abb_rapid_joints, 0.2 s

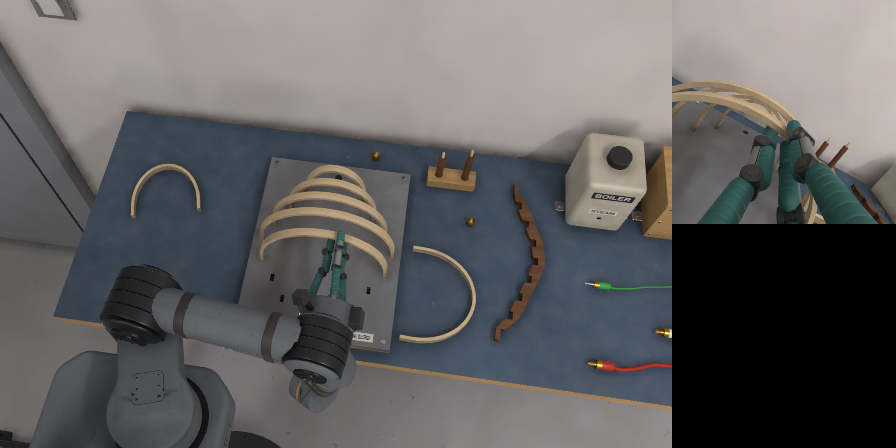R joints -17 114 79 112 -62 -108 129, 474 -226 154, 100 0 1, -1 -27 96, 14. Torso joints 849. Base. Camera -140 -319 1400, 46 7 -88, 15 -99 0
MoveAbsJ [-17.3,113.9,79.5,112.3,-62.2,-108.0,128.6], vmax, fine, tool0;
g_MoveTo 13.7;
Set_torso [849.1];
Set_base [0.0,0.0,0.0];

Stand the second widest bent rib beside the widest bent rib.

g_MoveTo 28.9;
